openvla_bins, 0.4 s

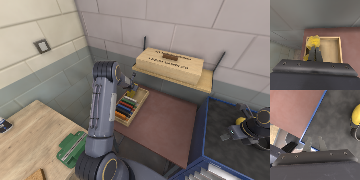R 430 221 521, -2 58 81, 99 -7 7, 24. L -13 -24 970, 18 9 98, 86 47 -20, 3. Base. Camera 775, 0 -71 -70

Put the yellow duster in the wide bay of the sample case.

128 128 128 128 128 128 55 156 159 138 129 103 148 0 128 128 128
